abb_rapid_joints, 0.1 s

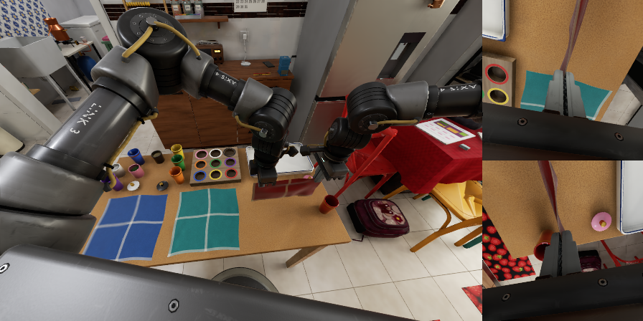R joints 111 28 -118 115 -66 7 -110, 485 -203 167, 4 1 -100, 97 26 4, 2. L joints 109 -4 -110 105 -66 11 123, 436 -10 167, 4 1 -100, -97 -25 -4, 2. Torso joints 743. Base. Camera 126 12 636, 64 10 -76, 15 -99 0
T_ROB_R: MoveAbsJ [110.9,27.9,-117.9,115.0,-65.5,7.4,-110.3], vmax, fine, tool0;
T_ROB_R: g_MoveTo 2.1;
T_ROB_L: MoveAbsJ [108.9,-3.6,-110.0,105.5,-65.9,10.9,123.0], vmax, fine, tool0;
T_ROB_L: g_MoveTo 2.0;
Set_torso [743.2];
Set_base [0.0,0.0,0.0];

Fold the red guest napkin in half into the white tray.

T_ROB_R: MoveAbsJ [110.6,27.0,-118.2,109.6,-64.9,6.9,-114.2], vmax, fine, tool0;
T_ROB_R: g_MoveTo 0.0;
T_ROB_L: MoveAbsJ [109.3,-3.8,-111.5,101.0,-66.1,10.5,118.7], vmax, fine, tool0;
T_ROB_L: g_MoveTo 0.0;
Set_base [-0.1,0.0,0.0];
